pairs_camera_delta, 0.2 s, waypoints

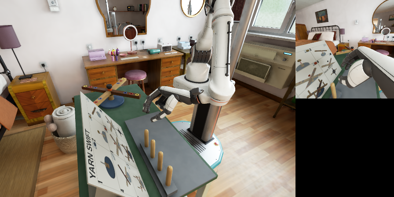R 13 68 652, -66 72 23, -51 -65 56, 35, tips 21 38 177, 34 94 178, 9 94 178, -14 58 93, -30 56 85. Base. Camera 577, 0 -85 -53

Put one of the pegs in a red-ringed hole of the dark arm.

position x=+16 y=+21 z=-14 rotation rx=-0.2 ry=-0.1 rz=-0.5 thumb thumb_x=+0 thumb_y=+0 thumb_z=+0 index index_x=+0 index_y=-1 index_z=+0 middle middle_x=+0 middle_y=-1 middle_z=+0 ring ring_x=+0 ring_y=+0 ring_z=+0 little little_x=+1 little_y=+0 little_z=+0 | base forward=+0 left=+0 turn_left=+0.0
